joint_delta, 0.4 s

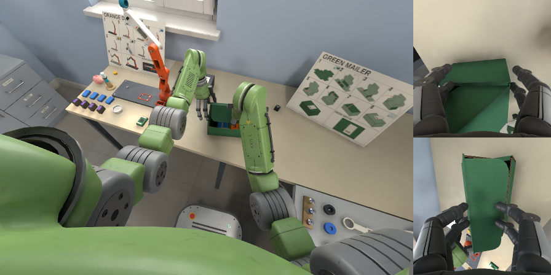R joints -26 -13 65 73 130 120 -26, 550 -11 177, 50 6 -86, -86 -12 -50, 50, tips 18 -33 147, 18 33 147, -18 34 147, -18 -32 146. L joints 0 37 28 33 145 136 -52, 615 135 77, -16 -27 -95, 99 -9 -14, 110, tips 18 63 147, 18 -63 147, -18 -64 146, -18 63 147. Torso joints 637. Base. Camera 93 16 727, 48 12 -87, 24 -97 0

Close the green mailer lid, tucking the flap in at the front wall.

R507524427490551413551501t500500500i500500500m500499500r500500500 L495472502532509472522501t500500500i500500500m500528503r500498500 T499 B500500500
